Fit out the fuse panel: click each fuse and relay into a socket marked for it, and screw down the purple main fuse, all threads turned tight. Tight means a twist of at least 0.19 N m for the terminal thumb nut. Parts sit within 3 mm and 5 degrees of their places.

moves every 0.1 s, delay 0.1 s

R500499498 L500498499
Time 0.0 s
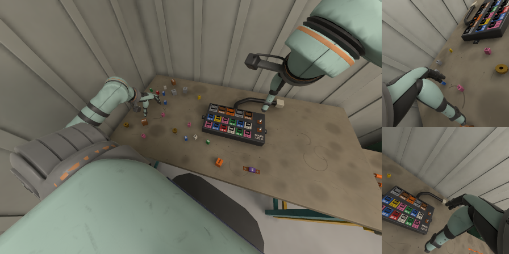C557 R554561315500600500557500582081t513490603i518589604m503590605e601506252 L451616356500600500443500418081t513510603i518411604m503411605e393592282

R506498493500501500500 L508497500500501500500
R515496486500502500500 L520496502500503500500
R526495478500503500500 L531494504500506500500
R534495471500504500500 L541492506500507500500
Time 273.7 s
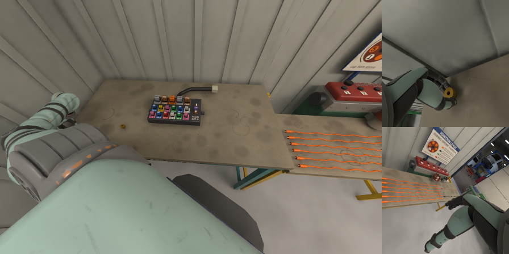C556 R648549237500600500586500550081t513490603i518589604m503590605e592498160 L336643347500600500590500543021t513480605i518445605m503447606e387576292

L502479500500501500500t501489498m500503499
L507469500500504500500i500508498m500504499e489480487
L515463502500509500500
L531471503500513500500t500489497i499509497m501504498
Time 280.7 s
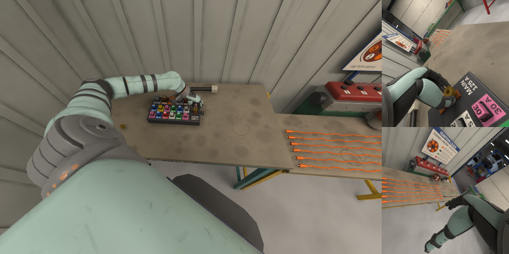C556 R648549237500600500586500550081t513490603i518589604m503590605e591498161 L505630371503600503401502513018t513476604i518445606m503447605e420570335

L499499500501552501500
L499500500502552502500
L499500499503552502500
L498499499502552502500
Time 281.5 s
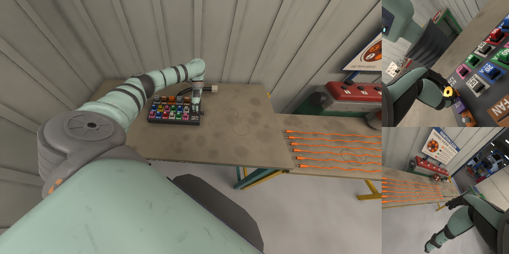C556 R648549237500600500587500550081t513490603i518589604m503590605e591498160 L505630370505600503514497599018t513477604i518445606m503447605e455572344

L499499500503550502500e519494500
L499499501503543502500
L498499501502533501500e505493502
L499499500501519500500
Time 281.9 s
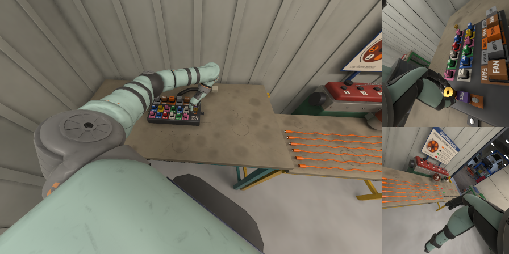C556 R648549237500600500586500550081t513490603i518589604m503590605e591498160 L505631370504600503575495566018t512477604i518445605m503446605e464570344

L499500500
Lt501487497i499512496m501503500
Lt502486496i499513495m501504499
L499499500500500500500t501488497i499511496
L500498500499500502500t501495499i500504499m500501499
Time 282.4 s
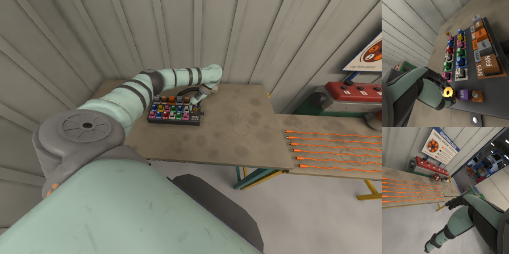C556 R648549237500600500586500550081t513490603i518589604m503590605e592498160 L505630370504600503582495558019t512477604i518446605m503446605e464568345

L500496500498498504500t501500500i500499501m499499500e511490502
L500496500498487502500t500501500i500498501m499499500e508489502
L499497500499474500500t500501500i500498500m500498500e502494501
L499498499500463500500t500502500i500498500m500498500
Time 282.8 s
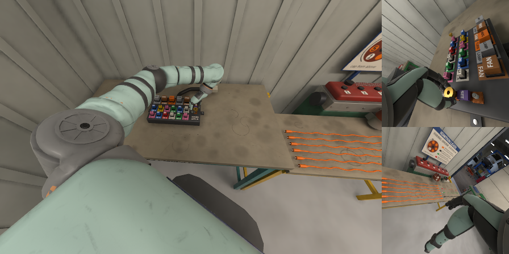C556 R648549237500600500586500550081t513490603i518589604m503590605e591498160 L505630370500600500577500564022t512479605i518443606m502445606e467565345

L499499499500455500500t500504499i500496499m500496499
L499499499500451500500t500503500
L498498499500450500500m500497500
L498499499500450499500t501500500
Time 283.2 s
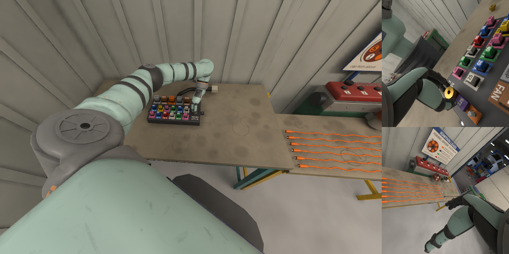C556 R648549237500600500586500550081t513490603i518589604m503590605e591498160 L505630370499600500522500597028t512482604i518440605m503441605e463565346

L499499500500450499500t501500500m501499500
L499498499500450499500m501499500
L498498499500450499500i500501500
L498499499500450499500
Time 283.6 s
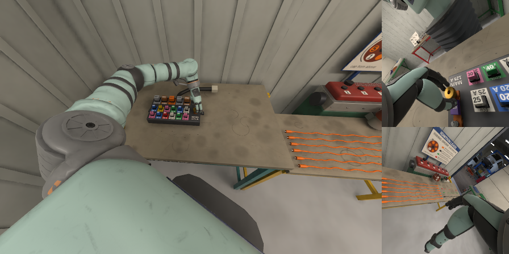C556 R648549237500600500586500550081t513490603i518589604m503590605e591498160 L505630370499600500448499585030t512482604i518439605m503440605e445565345

L499499499500450499500e459488490
L499499499500450499500
L499499499501451500500
L500499498501456500500
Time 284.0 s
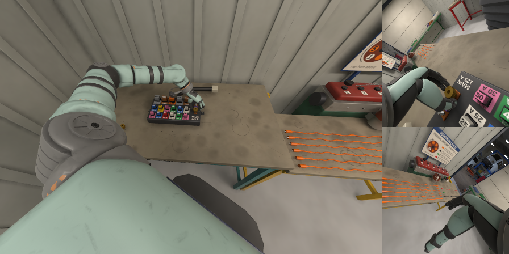C556 R648549237500600500586500550081t513490603i518589604m503590605e592498160 L505630370499600500403499524030t512482604i518440605m504439605e427560341

L500498498500462499500
L500498497499464499500e492492497
L500498497500462499500e491513494
L500498499501459500500
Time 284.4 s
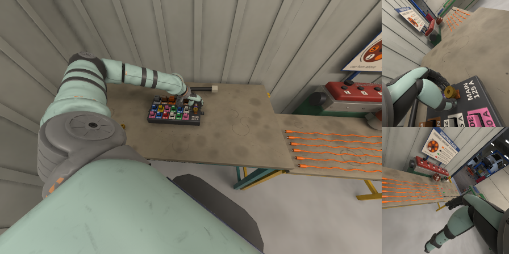C556 R648549237500600500586500550081t513490603i518589604m503590605e592498160 L505630370499600499407498463030t513482604i518440605m504439605e422553339

L499498501501455500500
L499498501501452500500
L500498501501450500500
L500498500501449500500
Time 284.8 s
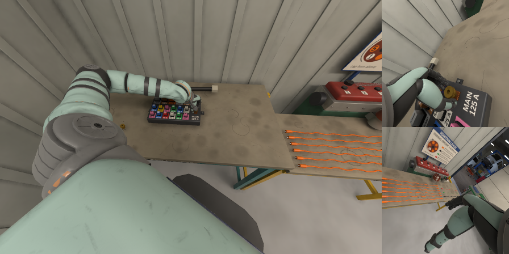C556 R648549237500600500586500550081t513490603i518589604m503590605e592498160 L505630370500600499451499413030t513482604i518440605m504439605e423562338

L500499500501449501500
L499499499500450502500
L499498499500456502500e537510506
L500498499501465501500
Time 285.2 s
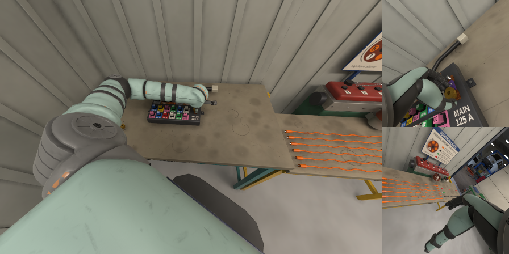C556 R648549237500600500586500550081t513490603i518589604m503590605e591498160 L505630370501600499526499403030t513482604i518440605m504439605e437572341

L499499499500478501500
hold
L499498499
hold
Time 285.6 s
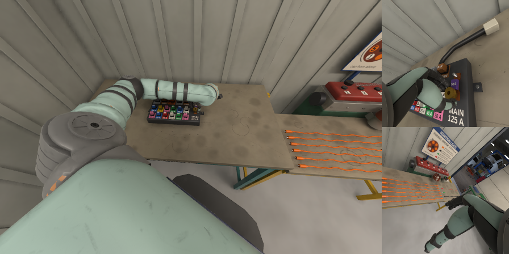C556 R648549237500600500586500550081t513490603i518589604m503590605e591498160 L505630370501600500558500418030t513482604i518440605m504439605e445573342

Lt500499500m500501500
L499500500t500495500i500504500m500504500
L499501500
Lt500496500i500504500m500505500
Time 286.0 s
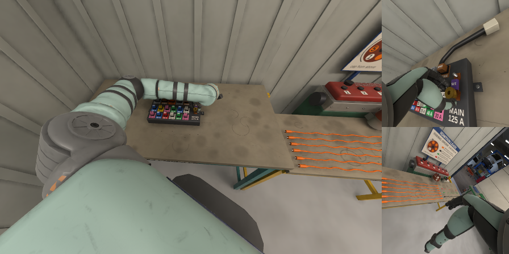C556 R648549237500600500586500550081t513490603i518589604m503590605e592498160 L505630370500600500558500418028t513481604i518441605m504441605e446573342

L499500499t500501500i500504500m500505500
L499500499501509500500i500502500
L499500499500521500500t501495499m500500499
L499499499500534500500t501488497i500506498m500501499
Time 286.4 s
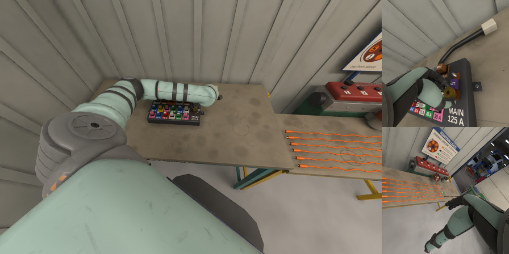C556 R648549237500600500586500550081t513490603i518589604m503590605e591498160 L505630370500600500553500415022t512480604i518444605m503446605e444574342

L499499499500544500500t502483495i500510497m500503498
L498499500500549499500t500485496
L498498500500550499500i499510497m500505499e465477494
L499498500500550499500
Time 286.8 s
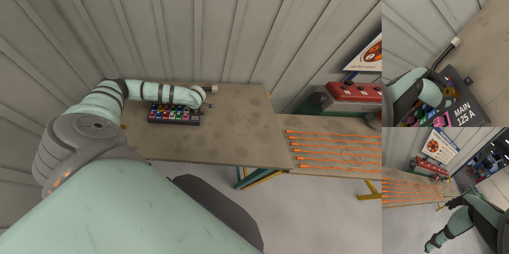C556 R648549237500600500586500550081t513490603i518589604m503590605e591498160 L505631370500600500493500400019t514476604i518444605m503446604e430570339

L499498500499550499500
L498498500499548500500
L499499499500543499500e497475503
L499498499500540499500
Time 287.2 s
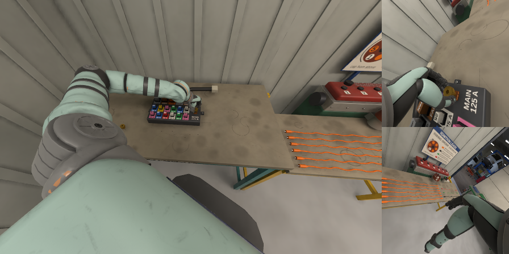C556 R648549237500600500586500550081t513490603i518589604m503590605e592498160 L505631370499600500426499433018t514476604i518444605m503446605e421560338

L498498500499537500500
L498498501500535500500
L499498501500538500500
L499498500499545499500
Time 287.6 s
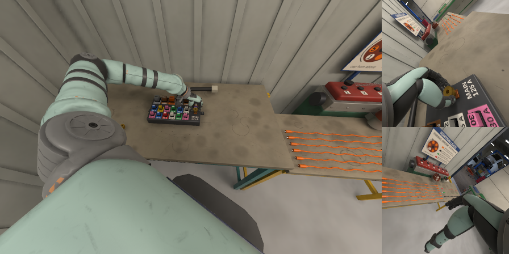C556 R648549237500600500586500550081t513490603i518589604m503590605e591498160 L505631370499600500401499484018t514476604i518444605m503446605e423554340

L499498500499550499500
L499498500499551499500
L500498499500550500500
L500498499500550500500t498487496i500511497m501505498
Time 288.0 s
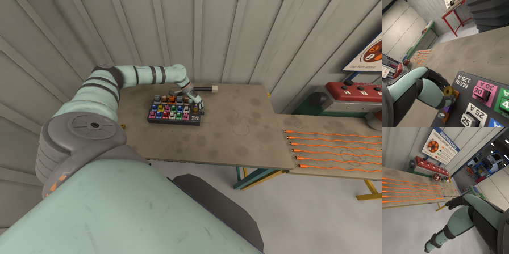C556 R648549237500600500586500550081t513490603i518589604m503590605e592498160 L505631370500600500416500553018t514476604i518444605m503446605e434563342

L499498499500550500500
L499498498501550501500
L499498499501551501500
L499498499501551501500e542497501
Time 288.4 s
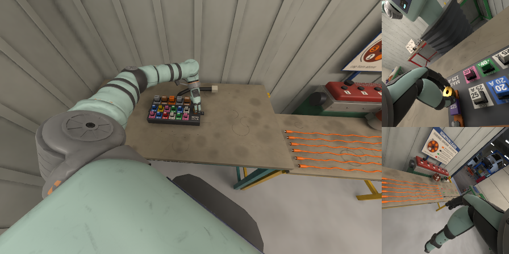C556 R648549237500600500587500550081t513490603i518589604m503590605e591498160 L505631370501600500476501597018t512476604i518445605m503446605e452567345

L499497499501550501500
L499497499501550501500
L499498499501547501500
L499498499501539501500
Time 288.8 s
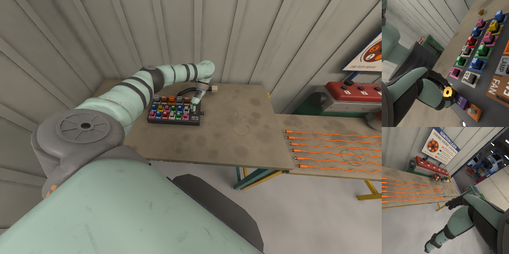C556 R648549237500600500586500550081t513490603i518589604m503590605e591498160 L505631370501600499550500586018t512477604i518445605m504446605e466566345

L499497499501527501500t501485496i499509497
hold
L499498499500503500500
Lt501490497i499506498m500503498
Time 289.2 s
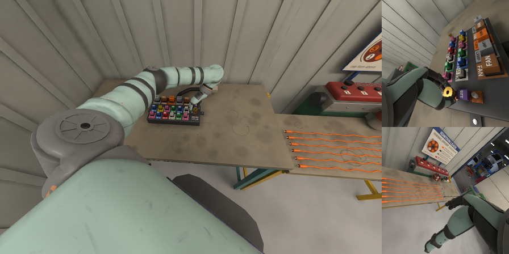C556 R648549236500600500586500550081t513490603i518589604m503590605e591498160 L505631370500600500581500559019t512477604i518445605m504446605e467566344

hold
hold
Lm500503499
L498497498
hold
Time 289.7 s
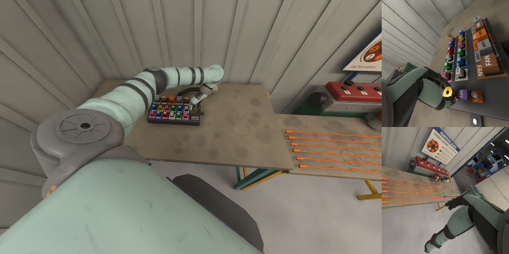C556 R648549237500600500586500550081t513490603i518589604m503590605e591498160 L505631370500600500581500558019t512477604i518445605m503446604e468567344

L499497499t501488497
Lt501487496i500507498
Lt501489497i500506498
Lt501492498i500505499m500502499
L498496499t500497500i499502500m500501500
L498495499500499500500t500501500i499500500m500499500
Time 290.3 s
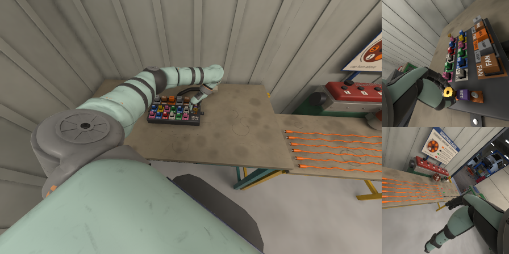C556 R648549236500600500586500550081t513490603i518589604m503590605e591498160 L505631370500600499581500558019t513477604i518445605m503446605e467566344

L499495499500488500500t500501500i500499500
L499497499500475500500t500501500i500498500m500498500
L499499499500464500500t500502500i500497500m500497500
L499499500500455500500m500497500
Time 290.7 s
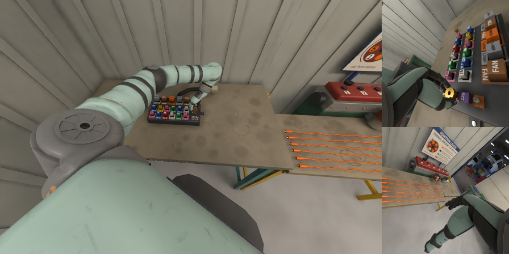C556 R648549237500600500586500550081t513490603i518589604m503590605e591498160 L505630370500600500569500573023t512480605i518443605m503445605e467565345

L499499500500451500500t500502500
L498499499500450500500i500499500m500498500
L498498499500450500500i500499500m500498500
L498498499500450499500i500499500
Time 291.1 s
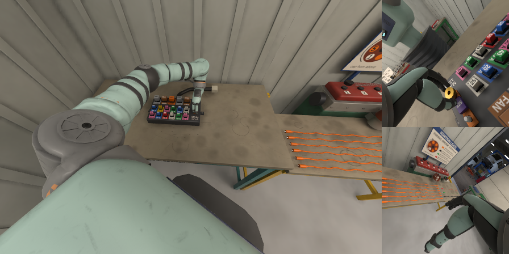C556 R648549237500600500586500550081t513490603i518589604m503590605e591498160 L505630370499600500502500600028t512482605i518441605m503442605e459565345

L499499499500450499500t501500500i500499500e454496496
L499499500500450499500m500499501
L499499499500451499500
L499498499500451500500
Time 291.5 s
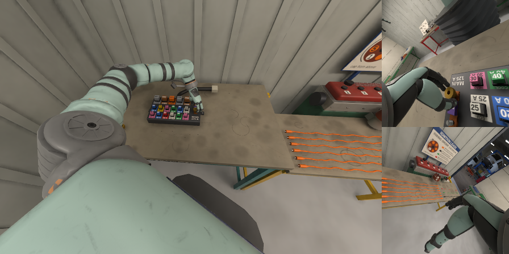C556 R648549237500600500586500550081t513490603i518589604m503590605e592498160 L505630370499600500432500573029t513482605i518440605m503440605e440564344

L499498499501450500500
L499499499501451499500e474476493
L499499498501456499500
L500498498500462499500
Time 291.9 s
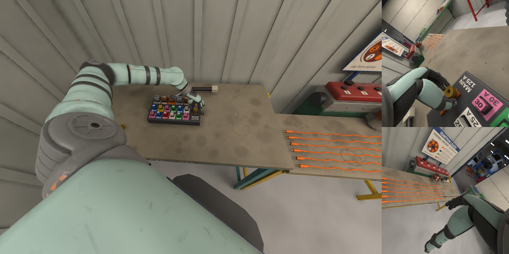C556 R648549237500600500586500550081t513490603i518589604m503590605e592498160 L505630370499600500400499505030t513482605i518440605m503439606e425557340

L501499497500466499500e493496497
L501499497500464500500e490518493
L499498499500460500500
L498497501501455499500
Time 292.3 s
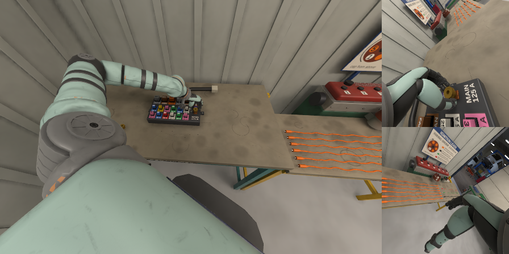C556 R648549237500600500586500550081t513490603i518589604m503590605e592498160 L505630369499600499413498451030t513482605i518439605m503439606e421555339

L499498501501452500500
L500498500501450500500
L500498500501449501500
L500499500501449501500
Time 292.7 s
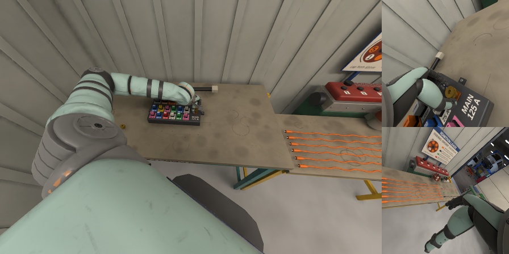C556 R648549237500600500586500550081t513490603i518589604m503590605e592498160 L505630370500600499467499406030t513482605i518439605m503439606e426565339

L500499499501450501500
L500498499500455501500
L499498499500464501500
L499499499500477502500
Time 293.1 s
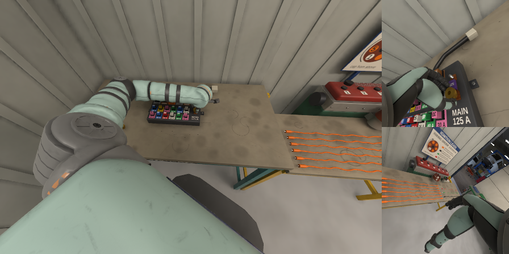C556 R648549237500600500586500550081t513490603i518589604m503590605e592498160 L505630370501600500540499408030t513482605i518439605m503439606e440574341

L499499499
L499498499500498500500
hold
Lt500499500m500501500
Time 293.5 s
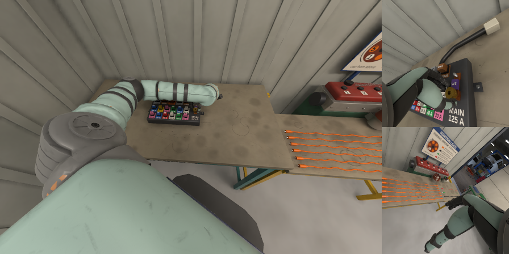C556 R648549237500600500586500550081t513490603i518589604m503590605e591498160 L505630370500600500558500419030t513482605i518439605m503439606e445574342

L499500500t500495500i500505500m500506500
L499501500
L499501499t500495500i500505500m500506500
L499501499t500499500i500501500m500501500
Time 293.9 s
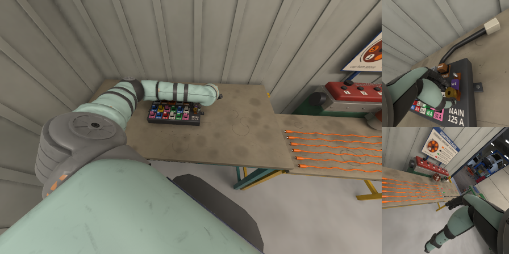C556 R648549237500600500586500550081t513490603i518589604m503590605e592498160 L505630370500600500558500419023t513479605i518443605m503444606e445574342

L499500500500508500500t500494498i500504499m500502499
L498500500500520500500t501489497i500507498m500503498
L498500499500533500500t501486496i499509497m501504498
L498499500500544500500t500485496e466488496
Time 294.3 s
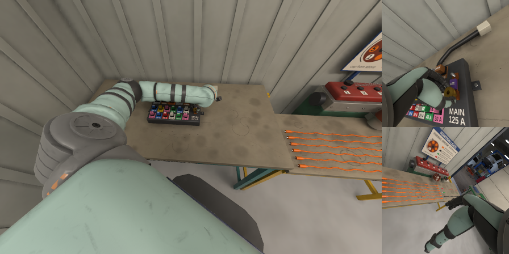C556 R648549237500600500586500550081t513490603i518589604m503590605e591498160 L505631370500600500546500411020t514478604i518445605m503446605e442575341

L498499500500549500500i499509498
L498499500500550499500m500504499
L498499500500550499500
L499499500500551500500i500510497
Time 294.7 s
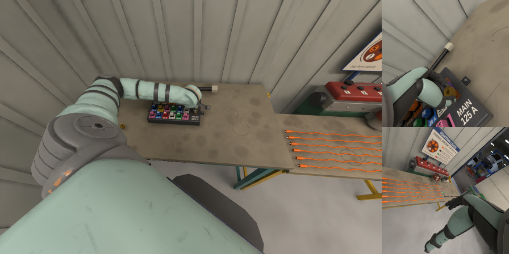C556 R648549237500600500586500550081t513490603i518589604m503590605e591498160 L505630370499600500476500403019t514477604i517444605m504446605e427568339

L498499499499548500500
L498499499499544499500e496473503
L499499499499541499500
L498499500500537499500
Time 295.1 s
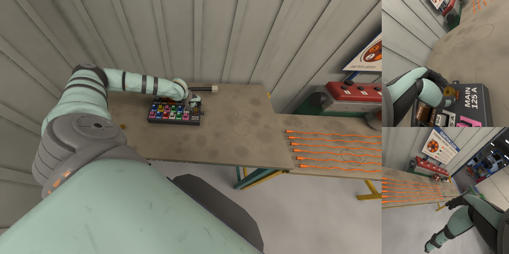C556 R648549237500600500586500550081t513490603i518589604m503590605e592498160 L505631370499600500417499444018t513476604i518444605m503446605e421558338

L498498501500535499500
L499499501500538500500
L499499500500544500500
L499498500499549499500
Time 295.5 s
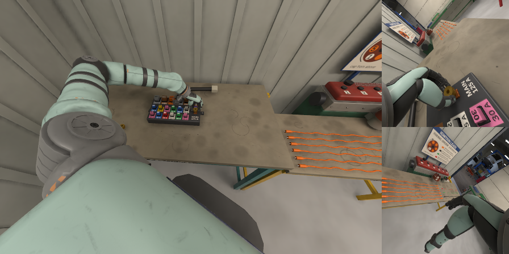C556 R648549237500600500586500550081t513490603i518589604m503590605e591498160 L505631370499600501400499498018t514476604i518444605m503446605e424556340

L499498500499550499500
L499499499500550500500
L499498499500550501500
L499498499500551501500
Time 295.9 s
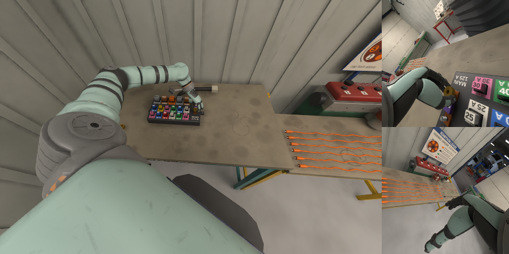C556 R648549237500600500586500550081t513490603i518589604m503590605e592498160 L505631370501600500426500567018t514476604i518444605m503446605e437565343

L499498499500550500500t499489497i499510497
L499498499501550500500e545498503
L499498499501550501500t500487496m501505498
L499498499501550501500
